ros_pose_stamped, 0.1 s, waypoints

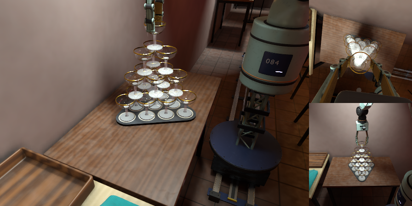R 447 -517 422, 0 0 -100, -100 -8 0, 87. Base. Camera 1268 -163 647, -75 -33 -57, -40 92 0
pose: {position: {x: 0.4469, y: -0.5166, z: 0.4219}, orientation: {x: 0.736, y: -0.677, z: -0.001, w: 0.001}}
gripper: {position: 0.0871}
base: {forward: 0.0000, left: 0.0000, turn_left: 0.000}

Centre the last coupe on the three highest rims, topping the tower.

pose: {position: {x: 0.4470, y: -0.5168, z: 0.4215}, orientation: {x: 0.737, y: -0.676, z: 0.000, w: 0.000}}
gripper: {position: 0.1064}
base: {forward: -0.0003, left: 0.0004, turn_left: 0.000}
